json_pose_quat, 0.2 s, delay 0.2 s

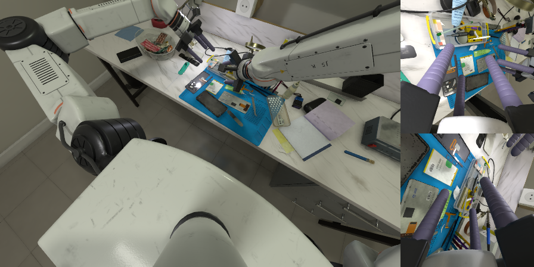R 581 194 118, 42 59 -69, -3 77 63, 70. L 606 338 140, 35 -60 -72, 2 -76 65, 70. Camera 103 35 566, 32 21 -92, 55 -83 0
{"right": {"position": [0.581, 0.194, 0.118], "rotation": [0.209, 0.059, 0.918, 0.332], "gripper": 0.070}, "left": {"position": [0.606, 0.338, 0.140], "rotation": [0.338, 0.924, 0.072, 0.165], "gripper": 0.070}}

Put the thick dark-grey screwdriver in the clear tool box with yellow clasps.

{"right": {"position": [0.538, 0.146, 0.151], "rotation": [0.206, 0.057, 0.919, 0.331]}, "left": {"position": [0.605, 0.338, 0.140]}}
